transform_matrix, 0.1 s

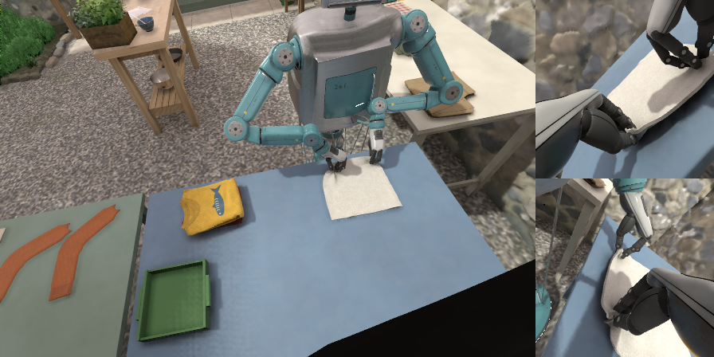R 293 -100 27, 0 0 -100, 47 88 1, 1, tips 11 33 124, 21 48 125, 5 51 126. L 304 64 26, 16 -4 -99, -97 20 -16, 0, tips 16 -36 125, 23 -52 126, 5 -47 123. Base. Camera 948 -444 938, -60 4 -80, 23 97 -12
right matrix: -0.884 0.468 0.002 0.293 0.468 0.884 0.005 -0.100 0.000 0.005 -1.000 0.027; gripper: 0.001; thumb: 0.011 0.033 0.124; index: 0.021 0.048 0.125; middle: 0.005 0.051 0.126
left matrix: -0.203 -0.967 0.155 0.304 -0.979 0.200 -0.035 0.064 0.003 -0.159 -0.987 0.026; gripper: 0.000; thumb: 0.016 -0.036 0.125; index: 0.023 -0.052 0.126; middle: 0.005 -0.047 0.123
base: 0.000 0.000 0.000

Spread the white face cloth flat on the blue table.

right matrix: -0.884 0.468 0.013 0.292 0.468 0.883 0.018 -0.102 -0.003 0.022 -1.000 0.023; gripper: 0.005; thumb: 0.015 0.029 0.124; index: 0.021 0.063 0.127; middle: 0.004 0.063 0.126
left matrix: -0.212 -0.974 0.079 0.303 -0.977 0.211 -0.019 0.065 0.001 -0.082 -0.997 0.026; gripper: 0.003; thumb: 0.016 -0.032 0.124; index: 0.022 -0.060 0.126; middle: 0.004 -0.064 0.125
